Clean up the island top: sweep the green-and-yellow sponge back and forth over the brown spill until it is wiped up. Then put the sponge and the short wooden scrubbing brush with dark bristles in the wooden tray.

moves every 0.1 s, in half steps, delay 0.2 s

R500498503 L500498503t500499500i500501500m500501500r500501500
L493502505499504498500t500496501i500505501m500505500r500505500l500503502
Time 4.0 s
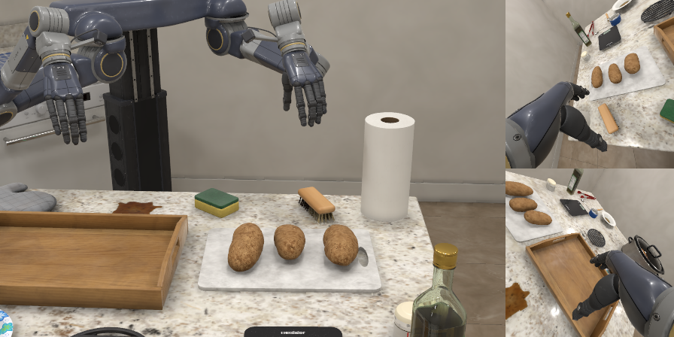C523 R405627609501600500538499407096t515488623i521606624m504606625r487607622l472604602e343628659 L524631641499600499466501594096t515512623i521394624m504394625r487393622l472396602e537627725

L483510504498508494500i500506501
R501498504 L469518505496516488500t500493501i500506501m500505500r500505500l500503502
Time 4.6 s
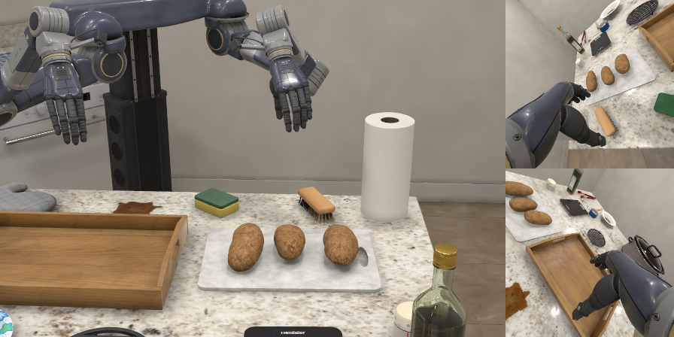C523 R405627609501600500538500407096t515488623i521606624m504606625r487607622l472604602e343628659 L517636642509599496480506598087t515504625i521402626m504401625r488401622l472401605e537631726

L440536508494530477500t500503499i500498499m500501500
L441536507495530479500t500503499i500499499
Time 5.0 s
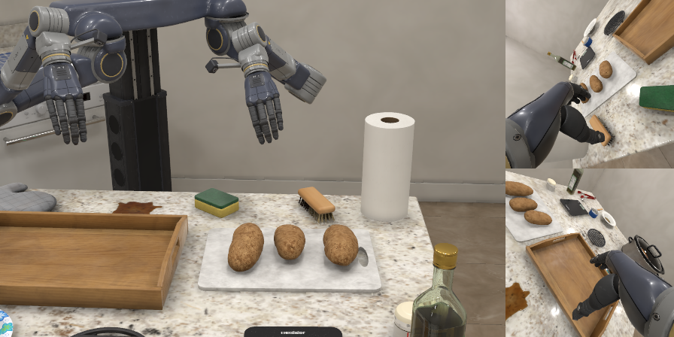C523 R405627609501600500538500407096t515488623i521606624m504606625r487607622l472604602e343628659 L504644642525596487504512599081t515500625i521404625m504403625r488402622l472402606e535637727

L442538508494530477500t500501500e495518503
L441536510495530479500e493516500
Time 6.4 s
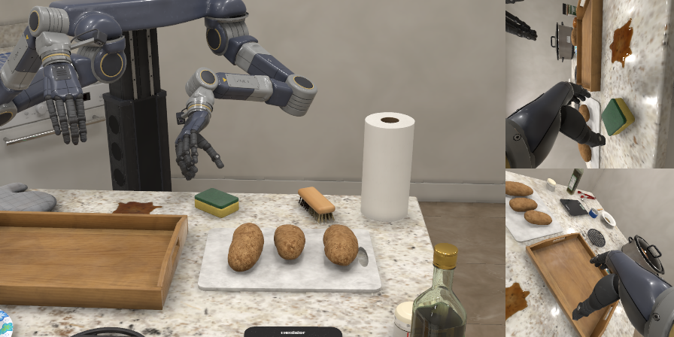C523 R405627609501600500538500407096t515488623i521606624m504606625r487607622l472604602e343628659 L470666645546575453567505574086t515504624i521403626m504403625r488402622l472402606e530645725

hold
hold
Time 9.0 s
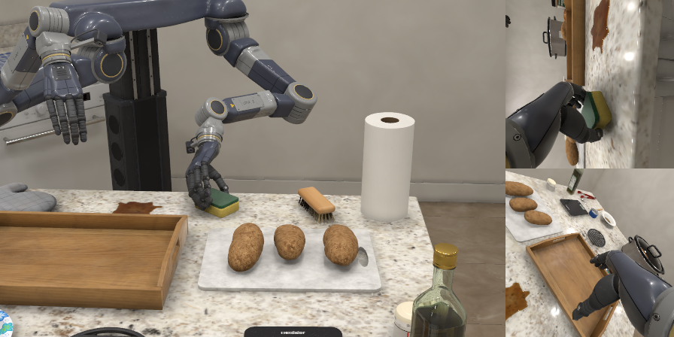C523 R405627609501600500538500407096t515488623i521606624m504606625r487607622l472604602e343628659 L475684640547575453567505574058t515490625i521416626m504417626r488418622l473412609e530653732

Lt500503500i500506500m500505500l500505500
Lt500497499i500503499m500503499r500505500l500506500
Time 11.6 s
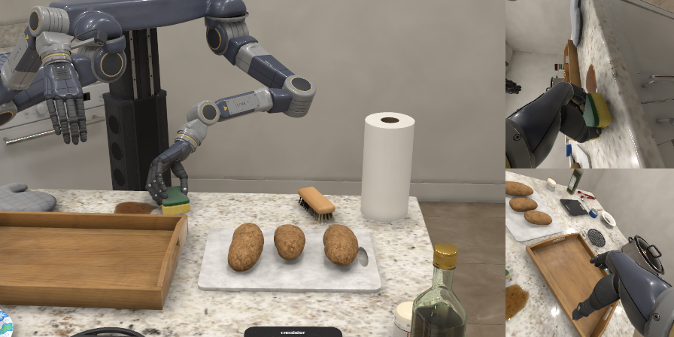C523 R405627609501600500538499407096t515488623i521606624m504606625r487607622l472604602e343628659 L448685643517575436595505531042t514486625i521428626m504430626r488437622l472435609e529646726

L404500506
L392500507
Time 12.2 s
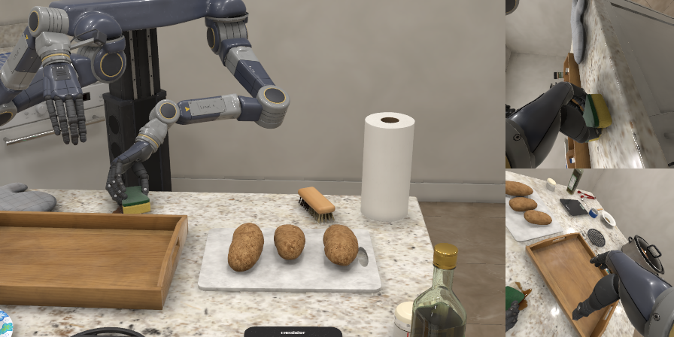C523 R404627609501600500538500407096t515488623i521606624m504606625r487607622l472604602e343628659 L421685644517575436595505531042t514486624i521429626m504430626r488438622l472435609e511650715

L491500487
L531498486
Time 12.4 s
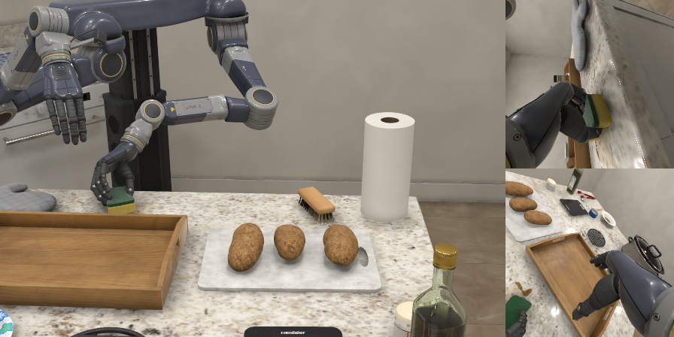C523 R405627609501600500538499407096t515488623i521606624m504606625r487607622l472604602e343628659 L413685643518575436595505531042t514486624i521429626m504430626r488438622l472435609e503650711

L571500490
L596500494
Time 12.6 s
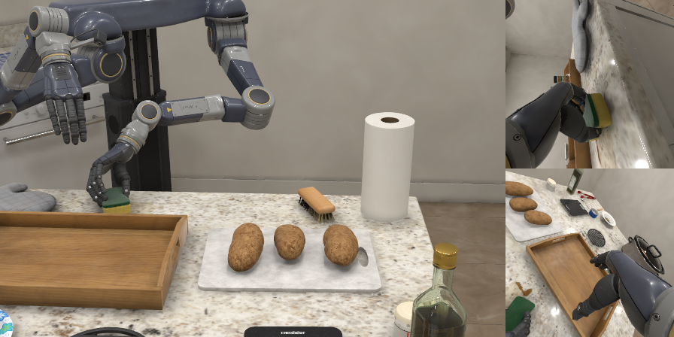C523 R405627609501600500538499407096t515488623i521606624m504606625r487607622l472604602e343628659 L413685642517575436595505531041t514486624i521429626m504430626r488438622l472435609e501649710

L608500498
L605500497e576486540
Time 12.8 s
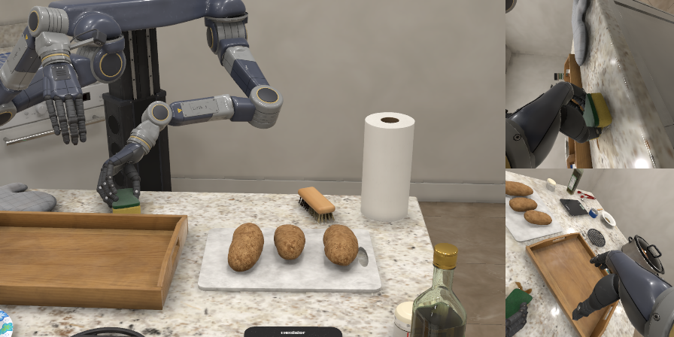C523 R404627609501600500538500407096t515488623i521606624m504606625r487607622l472604602e343628659 L422685641517575436595505531041t514486624i521428626m504430626r488437622l472435609e507649712

L582500492e555480527
L551502486e531482513
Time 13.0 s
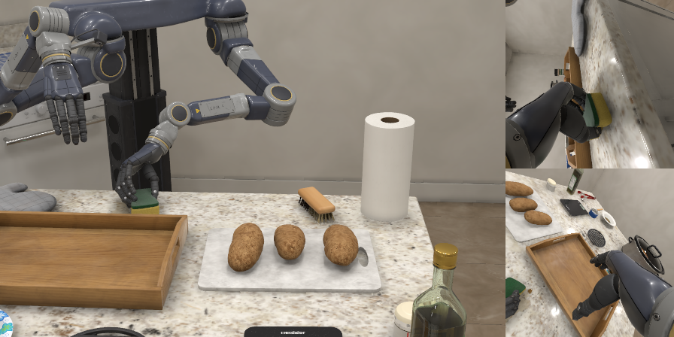C523 R405627609501600500538500407096t515488623i521606624m504606625r487607622l472604602e343628659 L433685640517575436595506531041t514486624i521428626m504430626r488437622l472435609e515649716

L510502486
L471500486
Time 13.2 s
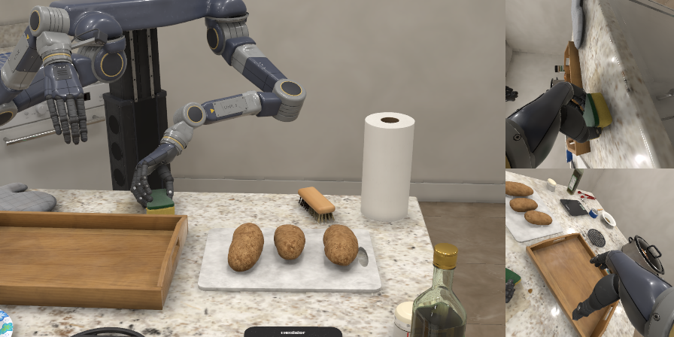C523 R405627609501600500538499407096t515488623i521606624m504606625r487607622l472604602e343628659 L441685639517575436595506531041t514486624i521428626m504430626r488437622l472435609e522647720

L434500492
L406500502
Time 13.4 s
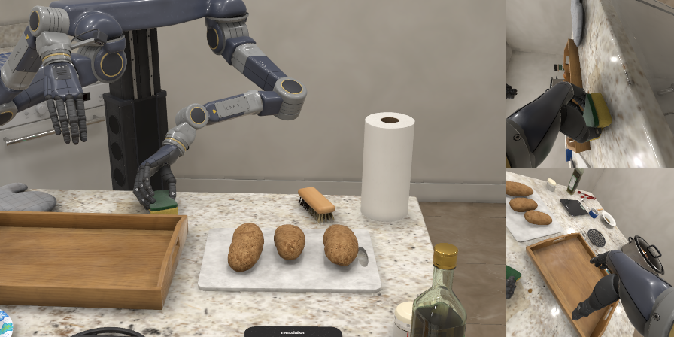C523 R405627609501600500538499407096t515488623i521606624m504606625r487607622l472604602e343628659 L440685637517575436595505531041t514486624i521429626m504430626r488438622l472435609e523646720

L394500505
L397500506
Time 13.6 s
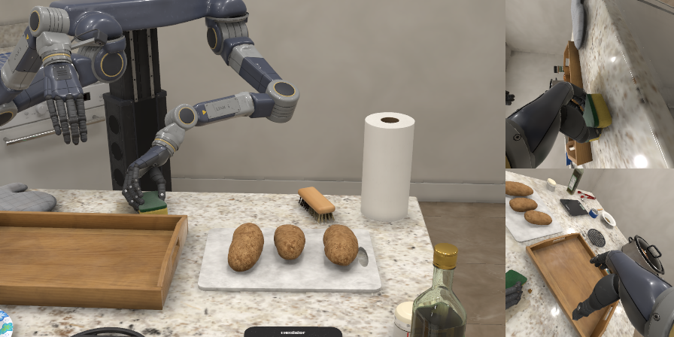C523 R405627609501600500538500407096t515488623i521606624m504606625r487607622l472604602e343628659 L432685636517575436595505531041t514486624i521429626m504430626r488438622l472435609e517647716

L418500501e433494471
R502498503 L448500492
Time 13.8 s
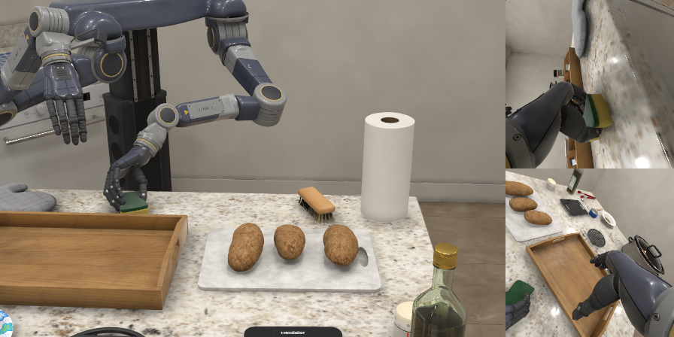C523 R405627609501600500538500407096t515488623i521606624m504606625r487607622l472604602e343628659 L421685636517575436595505531041t514486624i521429626m504430626r488438622l472435609e509648712

L491498487
L530500487
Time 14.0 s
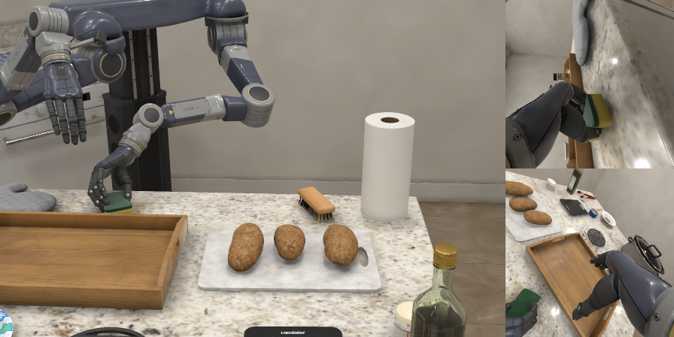C523 R404627609501600500538499407096t515488623i521606624m504606625r487607622l472604602e343628659 L413685636517575436595505531041t514486624i521429626m504430626r488438622l472435609e501647709

L568500489
L594500495
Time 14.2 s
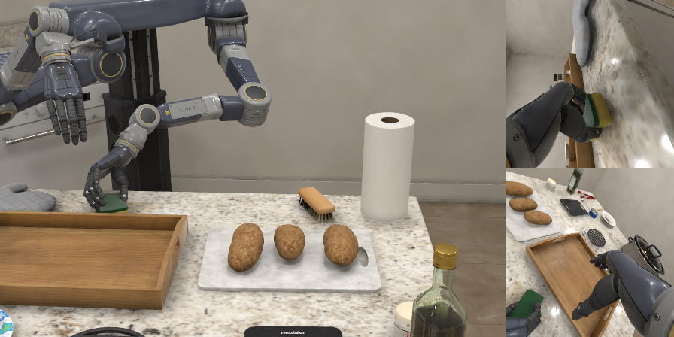C523 R405627609501600500538499407096t515488623i521606624m504606625r487607622l472604602e343628659 L413685634517575436595505531041t514486624i521429626m504430626r488438622l472435609e499646708

L607500499
L603502501e576488535
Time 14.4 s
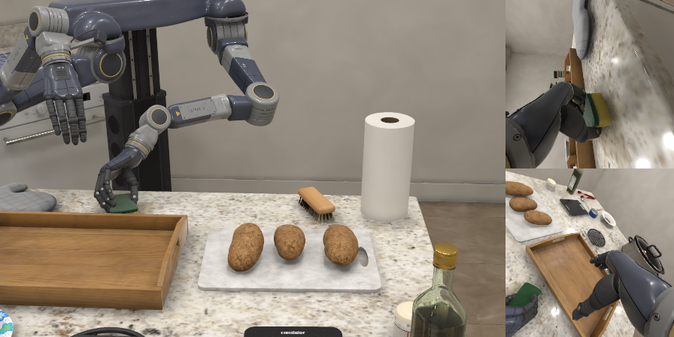C523 R405627609501600500538500407096t515488623i521606624m504606625r487607622l472604602e343628659 L422685633517575436595505531041t514486624i521428626m504430626r488438622l472435609e504646709

L579502501
L552498501
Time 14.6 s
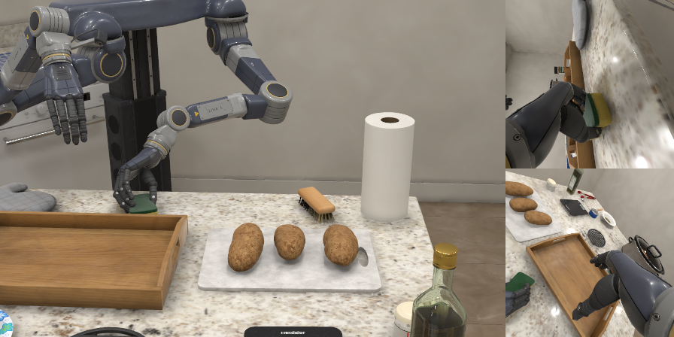C523 R405627609501600500538500407096t515488623i521606624m504606625r487607622l472604602e343628659 L433685633517575436595506531041t514486624i521428626m504430626r488438622l472435609e513647713

L516486501
L488468501
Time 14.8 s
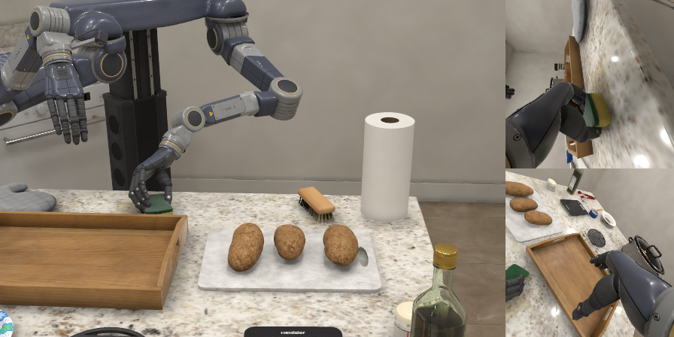C523 R405627609501600500538499407096t515488623i521606624m504606625r487607622l472604602e343628659 L441685633517575436595506531041t515486624i521428626m504430626r488438622l472435609e519645717

L478440503
L483422504
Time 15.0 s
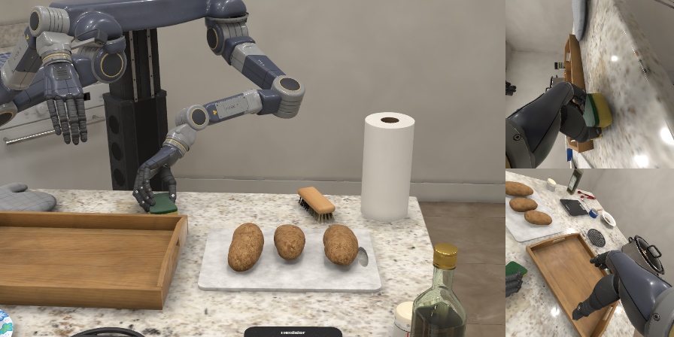C523 R405627609501600500538500407096t515488623i521606624m504606625r487607622l472604602e343628659 L441683632517575436595505531041t515486624i521428626m504430626r488438622l472435609e521644717

L489428505
L493444505
